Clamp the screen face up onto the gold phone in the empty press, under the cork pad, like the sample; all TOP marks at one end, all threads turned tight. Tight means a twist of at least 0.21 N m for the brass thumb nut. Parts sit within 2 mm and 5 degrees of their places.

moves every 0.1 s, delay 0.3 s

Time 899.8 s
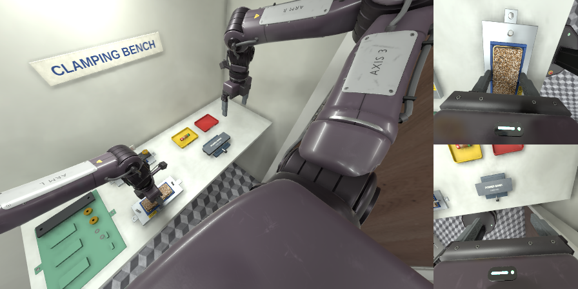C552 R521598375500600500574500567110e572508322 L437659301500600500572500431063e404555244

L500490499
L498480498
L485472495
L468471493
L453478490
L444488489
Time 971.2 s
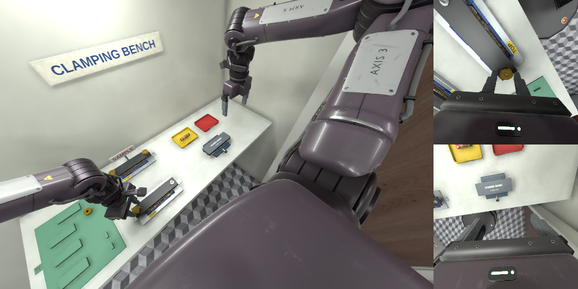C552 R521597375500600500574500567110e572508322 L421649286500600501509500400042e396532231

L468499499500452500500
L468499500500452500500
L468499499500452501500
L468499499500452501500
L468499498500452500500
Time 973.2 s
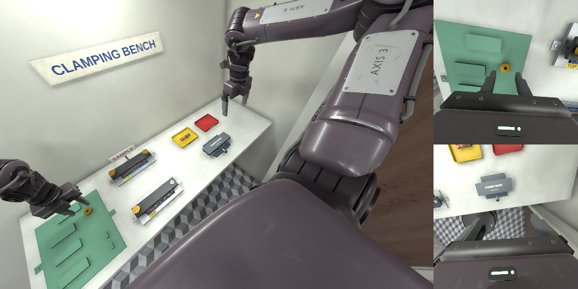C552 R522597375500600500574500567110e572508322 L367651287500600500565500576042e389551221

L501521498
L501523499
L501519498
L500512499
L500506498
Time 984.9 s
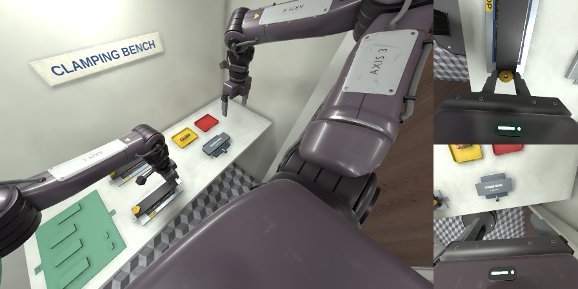C552 R521598375500600500574500567110e572508321 L451653316500600500414500551037e418557255

L500499499500443500463
L500499498500459500500
L500499497500478500500
L500499498501491500500
L501500499501497500500
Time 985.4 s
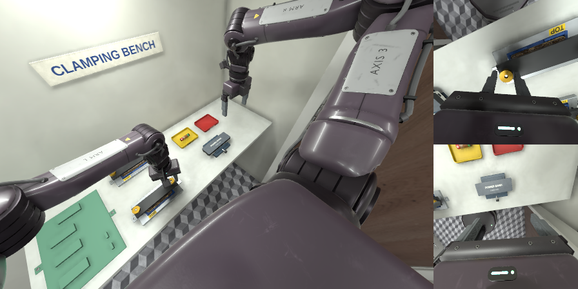C552 R521598375500600500574500567110e572508321 L451653316500600499411500455037e418559255

hold
hold
hold
hold
L501499498500525499500e503492504
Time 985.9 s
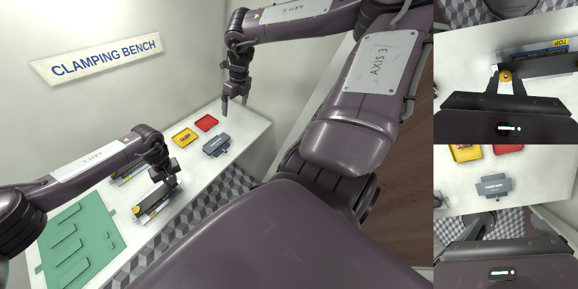C552 R521598375500600500574500567110e572508322 L451653316499600500415500447027e418560255

L501500498500550500500
L501500498500559500500
L501500498500559500500e506484504
L501500498500560500500
L500500498499560500500
L500500498500559500500e510482505
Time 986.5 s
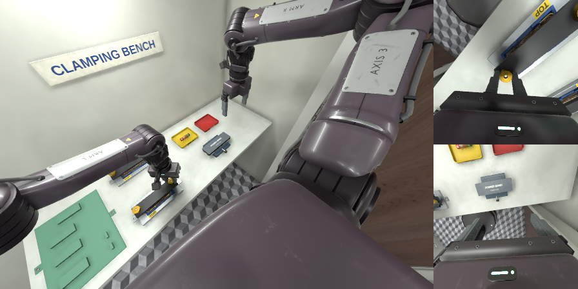C552 R521597375500600500574500567110e572508321 L451653316500600500403500525027e419553256

L500500499500559500500
L500500499500560500500e511489505
L500499499500560500500e506496503
L500499499500559500500e504500502
L500499499500559500500e504501502
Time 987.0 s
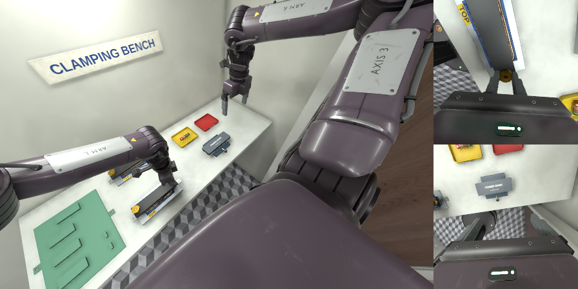C552 R521597375500600500574500567110e571507321 L451652316500600500482500598027e422543258

L500499499500559500500e504501502
L500500499500559500500e501502501
L500500499500560500500e501502501
L500500499500559500500e501502501
L500500499500559500500e501503501
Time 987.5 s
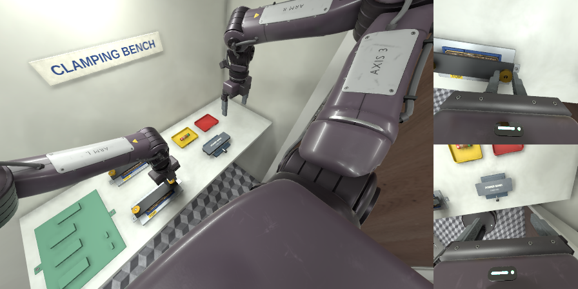C552 R521597375500600500574500567110e572507321 L451653316500600500580500560027e423543258

L500500499500559500500e501503501
L500500500500560500500e503503502
L501500500500560500500e503501502
L501500499500559500500e504501502
L501500499500559500500e502500501
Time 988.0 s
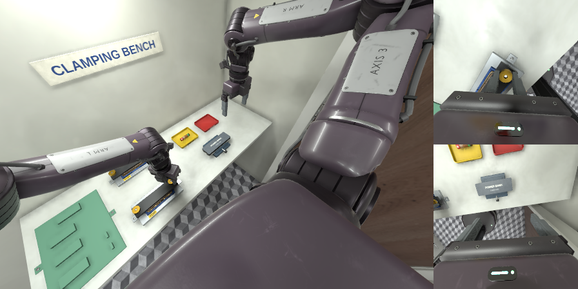C552 R521598375500600500574500567110e572508322 L451653316500600500588500453027e423544258

L501500499500560500500e502500501
L501500499500557500510
L501500499500541500500e504499502
L501499499500523500500e501505501
L501499499500510500500
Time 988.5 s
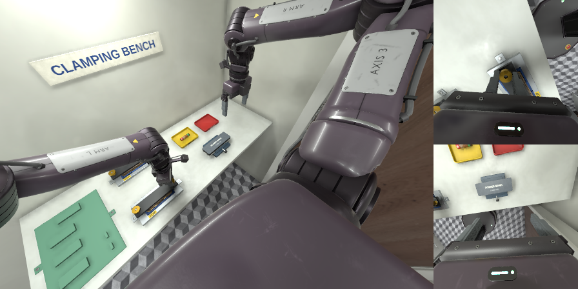C552 R521597375500600500574500567110e572507321 L451653316500600500498500400027e424541259

hold
hold
hold
hold
hold
hold
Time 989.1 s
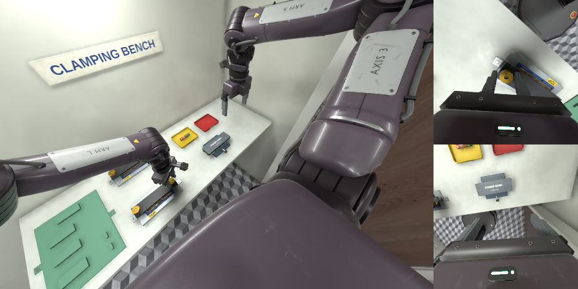C552 R521597375500600500574500567110e572507321 L451653316499600500477500403037e424542259

L500500498500475500500
L500500498500450500500
L500500498500441499500
L499499499501441500500
L500499498500441500500
L500499498500441500500
L500499499500440500500
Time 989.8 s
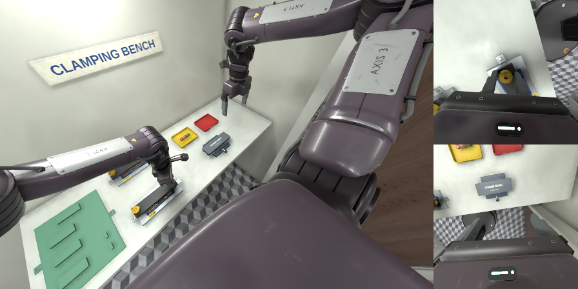C552 R521597375500600500574500567110e572507321 L451653316500600500546500411037e420550257

L500499499500440500500e501510500
L500500498500441501500e503505501
L500500498500441501500e503502501
L501499499501441500500e501501500
L500498499501441500500e502498502
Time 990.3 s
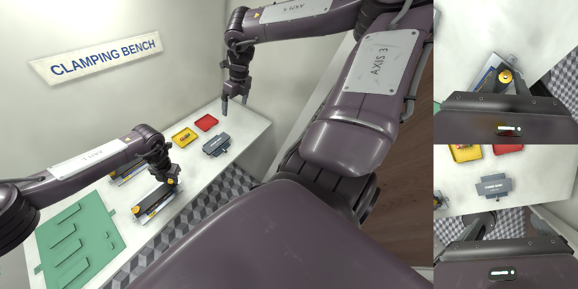C552 R521598375500600500574500567110e572508321 L451653316500600500600500503037e418557256

L500499498500441500500e503500502
L500500498500440500500e503502502
L500500499500440500500e504502503
L500499499500441500500e503503502
L500499498500441500500e502502501
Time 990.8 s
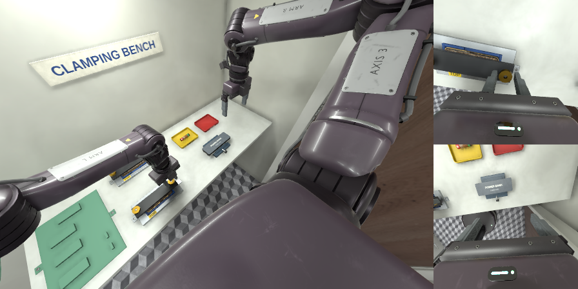C552 R521598375500600500574500567110e572508321 L451653316500600500541500591037e418557255

L500499498500441500500e502501501
L500499498500441500500e503499502
L500499498500440500500e502501501
L500499499500440500500e502500500
L500500498500441500500e503500502
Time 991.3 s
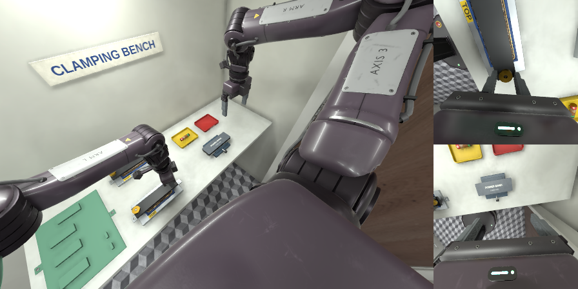C552 R521597375500600500574500567110e572507321 L451653316500600500436500577037e418557256

L500499499500441500500e503503502
L500499499500443500463
L500499498500459500500
L499500498500478500500
L499500498500490500500
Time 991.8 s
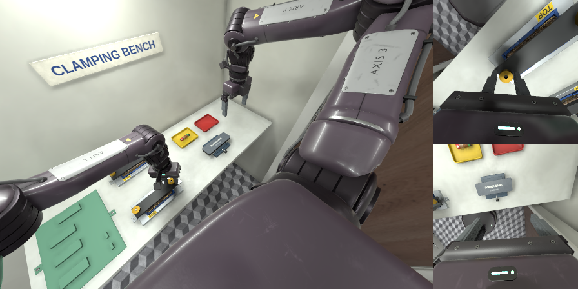C552 R521598375500600500574500567110e572508321 L451653316500600500403500476037e418559255

hold
hold
hold
hold
L501499499501525500500e502491502
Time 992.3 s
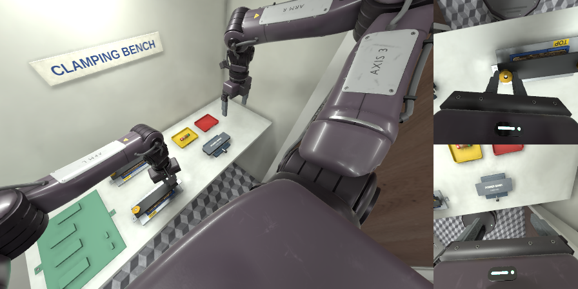C552 R521598375500600500574500567110e572507321 L451653316500600500415500447027e418561255

L501499499501550500500
L501499499500559500500
L501499499500560500500e507484505
L500499499500560500500
L500499499500559500500
L500499499500559500500e507482506
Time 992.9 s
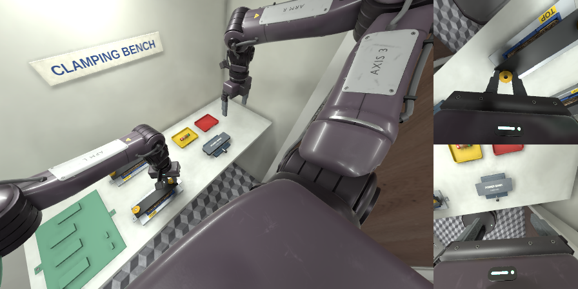C552 R521597375500600500574500567110e572507321 L451653316500600500401500514027e419554256

L500499499500559500500
L500499499500559500500
L500499499500559500500e507492503
L500499499500559500500e502497501
L500499499500560500500e502500501
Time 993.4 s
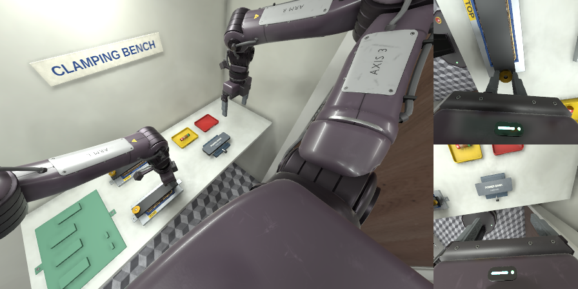C552 R521598375500600500574500567110e572508322 L451654316500600500470500595027e423545259

L500499499500559500500e501503501
L500499499500559500500e501503501
L500499499500559500500e502502501
L500499499500560500500e502502501
L500499499500560500500e501502501
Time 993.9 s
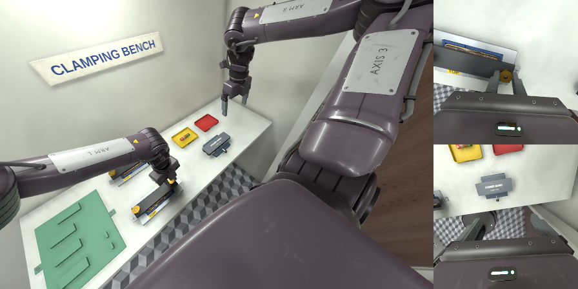C552 R521598375500600500574500567110e572508322 L451654316500600500573500568027e423544258

L500499499500559500500e504500502
L500499499500559500500e504501502
L501499499500559500500e504502502
L501499499500559500500e504502502
L501499499500560500500e504503502
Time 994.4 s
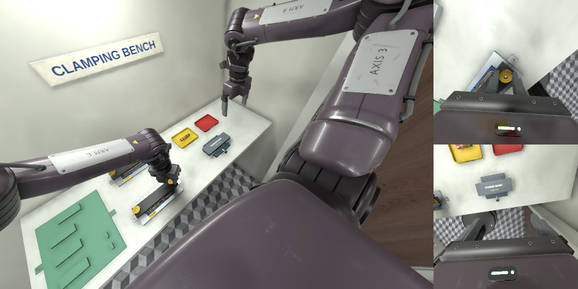C552 R521598375500600500574500567110e572507322 L451653316500600500593500464027e423543258

L501499499500560500500e501504501
L501499499500556500510
L501499499500541500500
L501499499500523500500
L500499499500510500500
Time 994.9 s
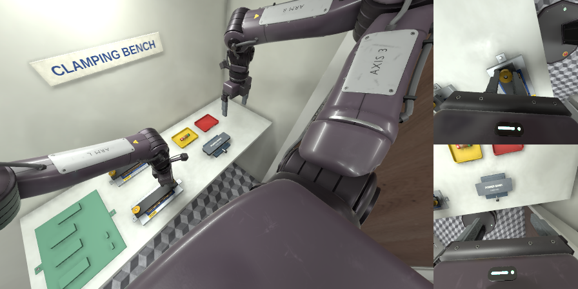C552 R521598375500600500574500567110e572508321 L451654316500600500508500400027e424543259

L499499498
hold
hold
hold
hold
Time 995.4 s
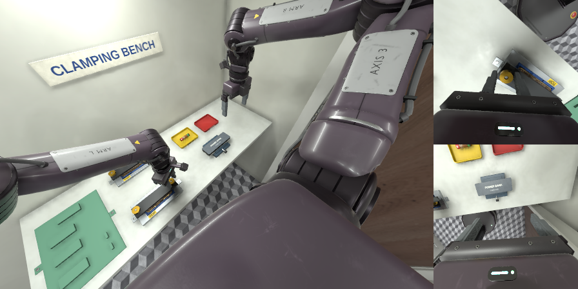C552 R521598375500600500574500567110e571508321 L451653316500600500477500403037e425541259

L500500499500475500500e492521498
L500500499500450500500
L499500497500441500500
L499499498500441500500
L500499498500441500500
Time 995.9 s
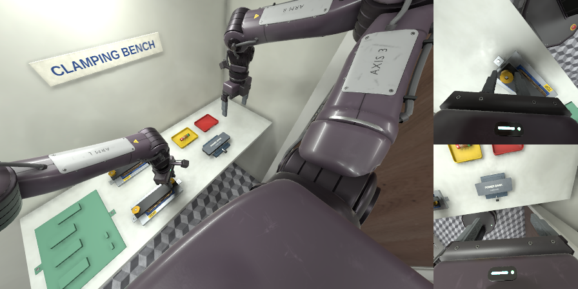C552 R521598375500600500574500567110e571508321 L451654316500600500514500401037e421547258

L501499499500441500500e499514499
L501499498500441500500
L500499498500441500500
L499499499500440501500e503506501
L499500499500440501500e504500502
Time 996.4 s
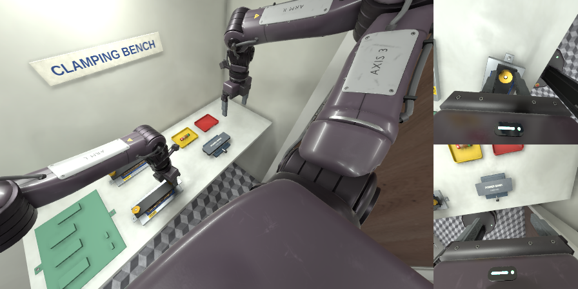C552 R521598375500600500574500567110e572507321 L451653316500600500595500469037e418555256

L501499499501441500500e502501502
L501499498501441500500e501501501
L500499498500441500500e503499502
L500499498500441500500e503502502
L500499499500440500500e504501503
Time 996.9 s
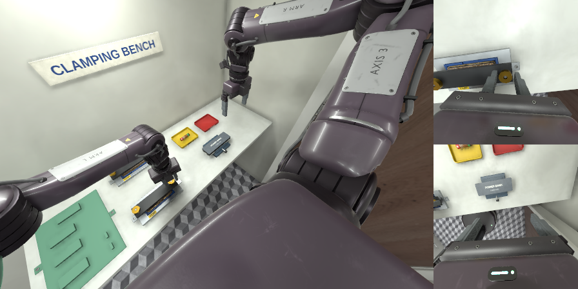C552 R521597375500600500574500567110e572507321 L451653316500600500569500572037e418557255

L500500499500440500500e504498502
L500499499500441500500e502502500
L500499498500441500500e502502501
L500499498500441500500e502501501
L500499498500441500500e502500501
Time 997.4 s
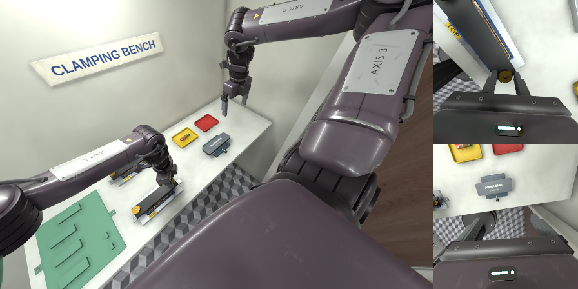C552 R521598375500600500574500567110e572508321 L451653316500600500465500594037e418557255

L500499498500440500500e502501501
L500499499500440500500e504500503
L500500498500441500500
L500500498500444500463e501512499
L500500498500460500500
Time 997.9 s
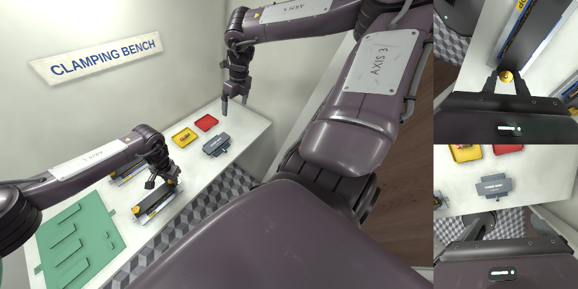C552 R521597375500600500574500567110e572507321 L451653316500600500400500508037e418557256

L499499499500477500500
L500499498500490500500
hold
hold
hold
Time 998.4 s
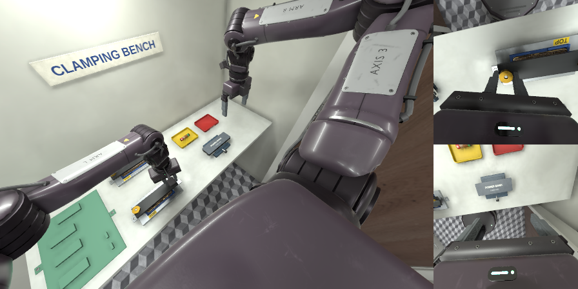C552 R521598375500600500574500567110e572508321 L451654316500600499415500447027e418562255

hold
L501499499501525500500e503488504
L501499499501550500500e506476508
L501499499500559500500
L500499499500559500500
L500499499500559500500
L500499499500559500500
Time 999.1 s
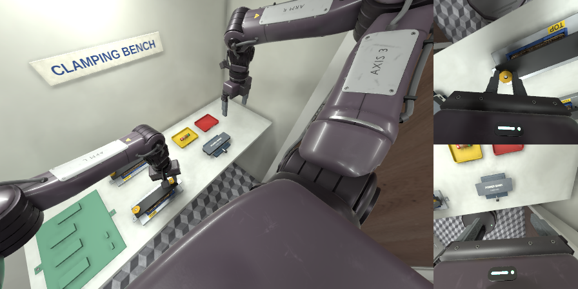C552 R521597375500600500574500567110e572507321 L451653316500600500400500492027e419554257

L500499499500559500500
L500499499500560500500
L500499499500560500500
L500499499500559500500e504495502
L500499499500559500500e501503501
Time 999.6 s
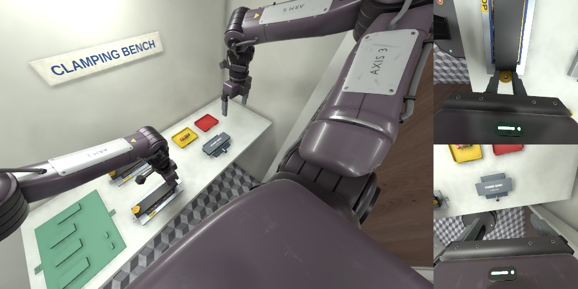C552 R521597375500600500574500567110e572507322 L451653316500600500450500587027e422546258

L500499499500559500500e501502501
L500499499500559500500e502501501
L500499499500559500500e502502501
L500499499500559500500e502502501
L500499499500559500500e504501502
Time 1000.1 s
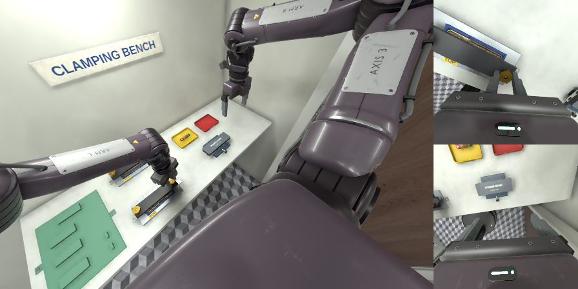C552 R521598375500600500574500567110e572508322 L451654316500600500556500583027e423545258

L500499499500559500500e504502502
L500499499500560500500e504502502
L500499499500560500500e504501502
L501499499500559500500e504502502
L501499499500559500500e504502502
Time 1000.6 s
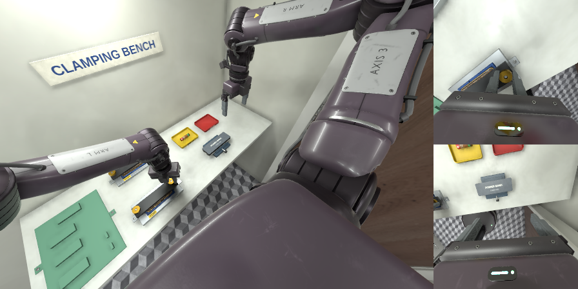C552 R521598375500600500574500567110e572508322 L451654316500600500599500485027e423544258

L501499499500559500500e501503501
L501499499500560500500e501503501
L501499499500556500510
L501499499500540500500e507495503
L501499499500523500500
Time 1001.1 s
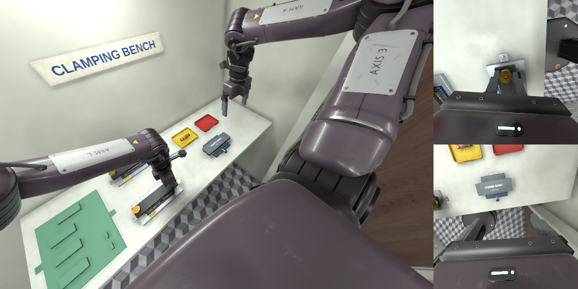C552 R521598375500600500574500567110e572508321 L451654316500600500530500405027e423544258

L501499499500510500500
hold
hold
L499499498500500500500
hold
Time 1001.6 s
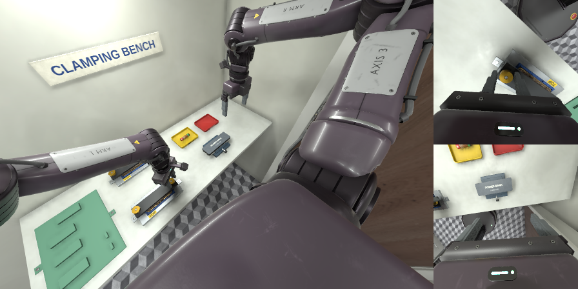C552 R521598375500600500574500567110e572507321 L451654316500600500477500403037e425542259

hold
hold
L500499498500475500500
L500499498500450500500
L500500498500441500500
L499500499500441501500
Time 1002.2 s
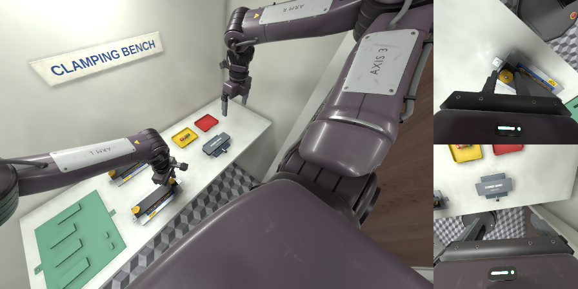C552 R521598375500600500574500567110e572507321 L451654316500600500481500402037e424543259

L500499499500441501500
L500499499501441500500
L500499498501441500500
L500499498500440500500
L500499498500440500500e501508500
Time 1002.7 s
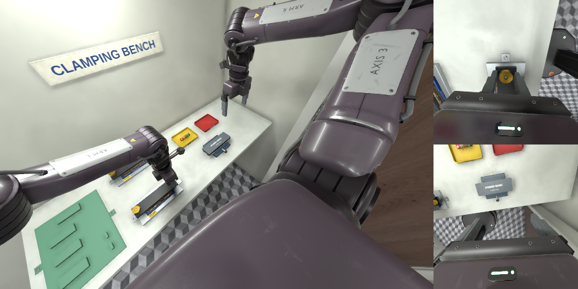C552 R521598375500600500574500567110e572507321 L451653316500600500579500439037e419553256

L500500498500441500500e503501502
L500499499500441500500e503502502
L500499499500441500500e503503502
L500500498500441500500e503500502
L500499498500441500500e503499502
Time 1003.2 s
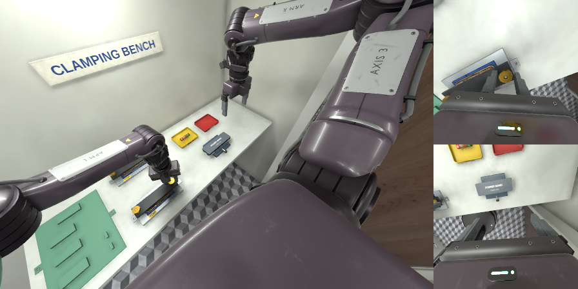C552 R521598375500600500574500567110e572508321 L451654316500600500589500546037e418558255

L500499498500441500500e502502501
L500499498500440500500e503501503
L500499498500440500500e503500503
L501499499500441500500e502502500
L500499499500441500500e503502502
